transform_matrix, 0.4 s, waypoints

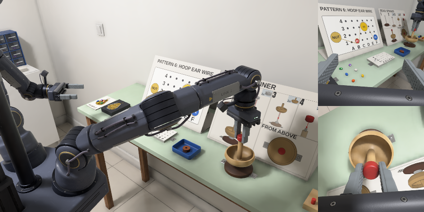R 398 -646 143, 0 0 -100, 54 84 0, 26. L 379 110 202, 50 -86 -7, -86 -50 2, 110. Camera -409 -814 696, 75 46 -46, 49 -87 -7
right matrix: -0.839 0.544 -0.004 0.398 0.544 0.839 -0.003 -0.646 0.002 -0.004 -1.000 0.143; gripper: 0.026
left matrix: 0.054 -0.865 0.499 0.379 -0.052 -0.501 -0.864 0.110 0.997 0.021 -0.072 0.202; gripper: 0.110

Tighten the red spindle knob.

right matrix: -0.045 0.999 0.001 0.398 0.999 0.045 -0.007 -0.646 -0.007 0.000 -1.000 0.143; gripper: 0.000
left matrix: 0.054 -0.865 0.499 0.379 -0.051 -0.501 -0.864 0.110 0.997 0.021 -0.071 0.202
